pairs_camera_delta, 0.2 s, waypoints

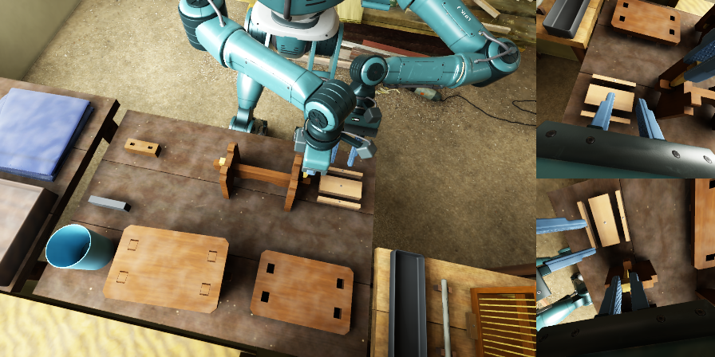R 100 -29 606, 2 40 91, -20 90 -39, 15. L 183 -49 667, -14 88 45, -98 -19 6, 35. Base. Camera 1397, 3 -40 -92

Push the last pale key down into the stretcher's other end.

R: position x=-1 y=+2 z=+5 rotation rx=-0.1 ry=+0.0 rz=+0.0 grip=-15 | L: position x=+0 y=+0 z=+0
